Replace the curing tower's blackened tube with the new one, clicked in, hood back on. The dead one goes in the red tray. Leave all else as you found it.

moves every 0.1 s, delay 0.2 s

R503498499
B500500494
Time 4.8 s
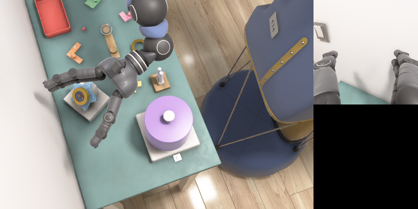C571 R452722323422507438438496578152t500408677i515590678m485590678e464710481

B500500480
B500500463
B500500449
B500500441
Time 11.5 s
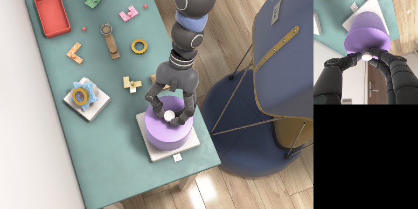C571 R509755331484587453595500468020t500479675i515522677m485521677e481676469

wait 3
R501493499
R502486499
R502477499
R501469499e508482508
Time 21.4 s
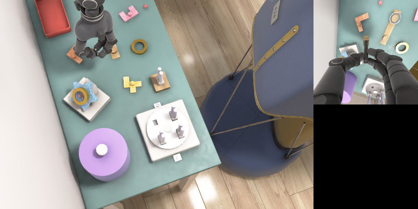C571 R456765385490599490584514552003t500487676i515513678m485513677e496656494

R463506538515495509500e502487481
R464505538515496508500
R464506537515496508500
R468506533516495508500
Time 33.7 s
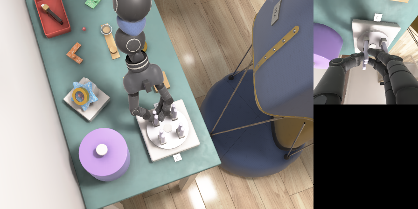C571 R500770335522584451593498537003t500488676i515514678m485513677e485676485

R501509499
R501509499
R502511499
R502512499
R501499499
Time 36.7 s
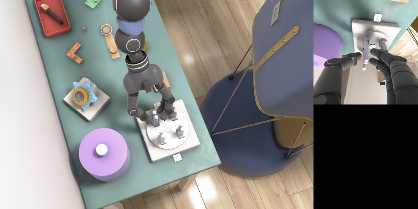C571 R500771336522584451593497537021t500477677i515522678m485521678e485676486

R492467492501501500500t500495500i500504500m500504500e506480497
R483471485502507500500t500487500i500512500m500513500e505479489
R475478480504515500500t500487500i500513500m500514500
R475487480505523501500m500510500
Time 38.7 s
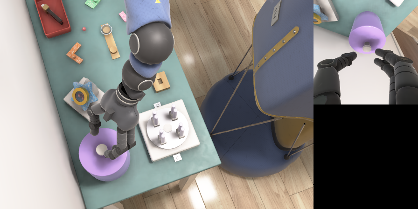C571 R466752313460584464566499425050t500463677i515535678m485536678e488653448

hold
hold
hold
R499505497t500502499i500499500m500498499
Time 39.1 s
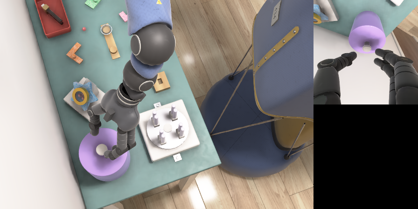C571 R466752313459584464566500425050t500463677i515535678m485536678e488652447

R497511495t500507498i500496499m500495499
R496517494500499500500t500503500i500499500m500498500
R495518494t500507499i500495499m500495499e493513496
R496517495t500504501i500494501m500495501e494511496
R498513496t500510501i500490501m500489501
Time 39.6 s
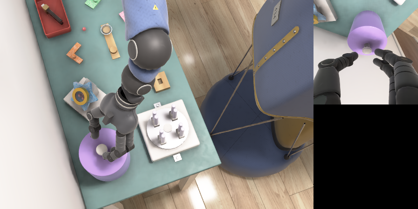C571 R464756311460584464566500425043t500468676i515533677m485532677e487656445

R499508497t500510501i500490501m500490501
R500504498t500506500i500489500m500489500
Rt500507497i500494498m500494498
Rt500516492i500489495m500487494
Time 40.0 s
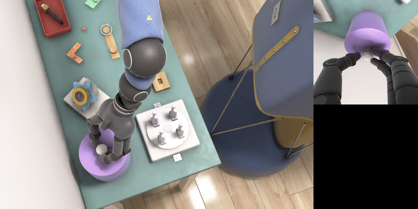C571 R463762310460584464567500425025t500477677i515524678m485524678e485659444

Rt500524489i500484493m500482492
hold
R501499499t500523490i500483494m500481493
hold
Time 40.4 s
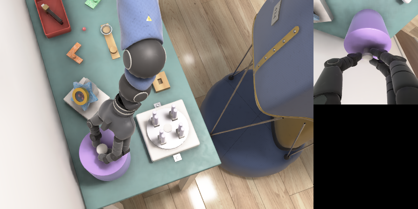C571 R463763310460584464567500425018t500480675i515520677m485521678e485659443

hold
R501494499
R501487499
R501478499
R502470500
R503463501e511480507
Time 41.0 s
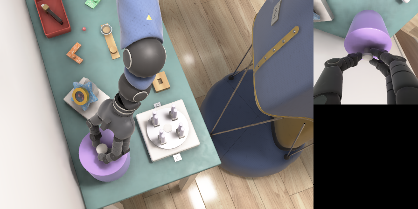C571 R463761310460584464567500425018t500480675i515520677m485521678e485658444

R506457502e513476508
R513454504e514475510
R520453507e515474512
R528459512e516475514
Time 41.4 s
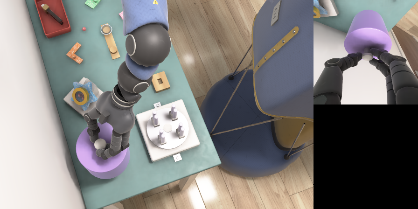C571 R464747310460584464567500425018t500480675i515520677m485521678e490650446

R534465515e516477516
R539475518e515481516
R543482519500500500500e514483515
R546488520e512485514
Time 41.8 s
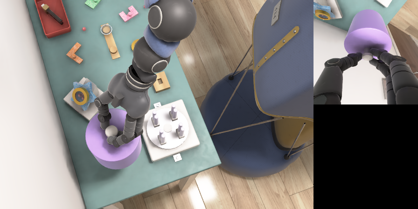C571 R474729315459584463567500425018t500480675i515520677m485521678e497638452

R547492520e512486512
R544495519e511488510
R540498517e510490508
R534502514
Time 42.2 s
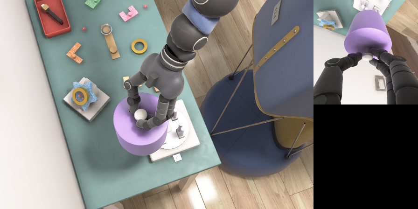C571 R493723324459583463566500425018t500480675i515520677m485521678e504631458

R527505511
R518507507
R511507503
R505505500
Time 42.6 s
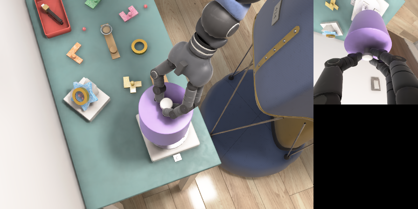C571 R508724330459583463566500425018t500480675i515520677m485521678e507627460

R502502499
R502501499
hold
hold
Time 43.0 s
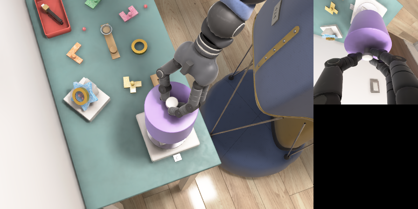C571 R510726331459584463566500425018t500480675i515520677m485521678e507627459

R501498499
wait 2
R500504499501500500500
R499509499
R498517499501500500500
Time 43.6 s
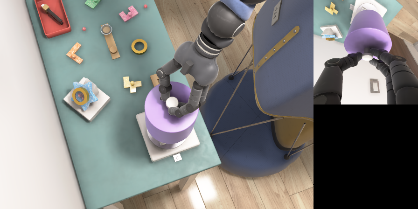C571 R510726331459584463567499425018t500480675i515520677m485521678e507627459

R498524499501500500500e490511493
R500531499e488514490
R501534499501500500500e486517488
R501534499e485518488
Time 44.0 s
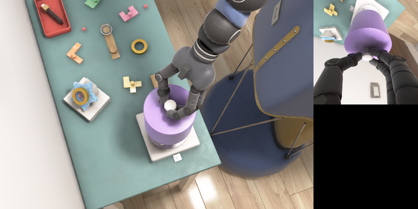C571 R509734331460584464567500425018t500480675i515520677m485521678e504630456

R501530499e486518490
R501524500e489515492
R502518500e491512494
R502512499e493509496
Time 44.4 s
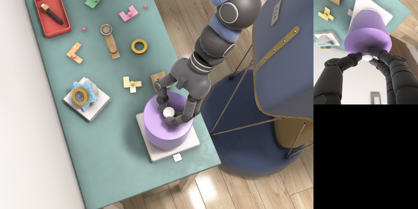C571 R509747331460585465567501425018t500480675i515520677m485521678e498637450

R501509498t500517493i500487495m500485494e495508498
R501506499t500506498i500495498m500495498e496506500
R501503500t500499500i500501500m500501500e497504502
Rt500498500i500502500m500502500
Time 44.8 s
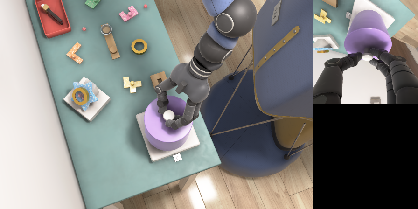C571 R509755331460585465567501425018t500480675i515520677m485521677e496640447

R501501499t500497500i500503500m500503500
Rt500496500i500505501m500504500
Rt500491500i500510501m500508500
Rt500492501i500512502m500506501
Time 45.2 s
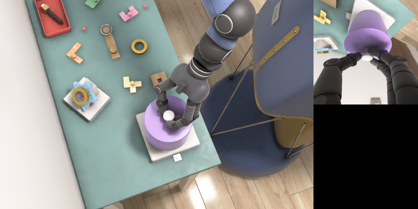C571 R509756331460585465567501425023t500477676i515521677m485524678e496641447

R501501499500500500500i500513502m500504500
R501500499i500512502m500501500
R502495499i500511502
R503488500t500499500i500509502
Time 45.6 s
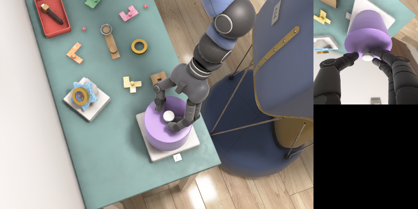C571 R509756331460585465567501425038t500469676i515528677m485531678e495641447

R504480501i500500501
R506474503i500495500
R508469506i500494499
R511466508e517479520
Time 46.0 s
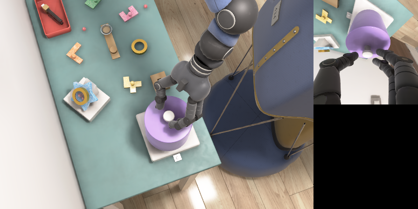C571 R510751332460585465567501425044t500468677i515538679m485531678e497638449

R512467510
R513469509i500499500
R511475507i500499500
R508480505
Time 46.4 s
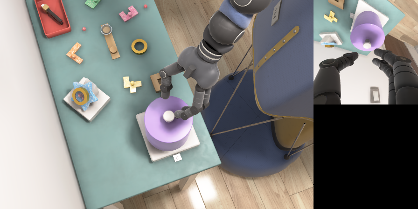C571 R514738335460584465567501425041t500468677i515532678m485531678e505630457

R506486503
R504491502
hold
hold
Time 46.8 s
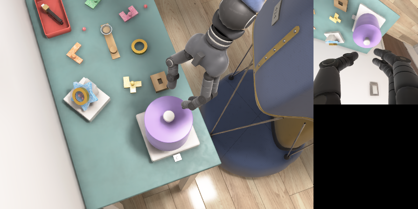C571 R517729338460584465567501425041t500468677i515531678m485531678e509625462

hold
hold
hold
hold
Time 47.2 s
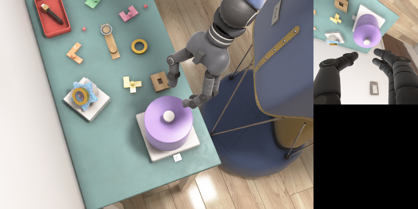C571 R518728338460585465567501425041t500468677i515531678m485531678e510625462

hold
R501499499
hold
hold
